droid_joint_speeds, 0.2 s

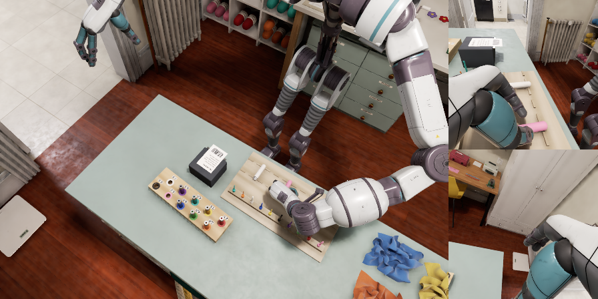R joints 95 46 -49 97 57 -104 47, 750 -292 586, 0 0 -100, 98 -20 -1, 119, tips 21 -13 152, 30 130 154, 6 130 155. L joints 55 56 -66 89 115 -76 -48, 496 266 53, -56 -9 -82, -21 98 4, 9, tips 22 -37 154, 23 -78 155, 9 -55 93. Torso joints 550. Base. Camera 1027 415 1242, -35 -33 -87, -70 72 1

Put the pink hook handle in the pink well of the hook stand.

[0.00, 0.00, 0.00, 0.00, 0.00, 0.00, 0.00, 0.00, 0.000, 0.000, 0.000, 0.000, 0.000, 0.000, 0.000, 0.000, 0.000, -0.05, -0.06, -0.01, -0.10, -0.04, 0.03, -0.07, 0.93, 0.000, 0.000, 0.000, 0.000, 0.000, 0.000, 0.000, 0.000, 0.000, 0.000, 0.000, 0.000, 0.00]
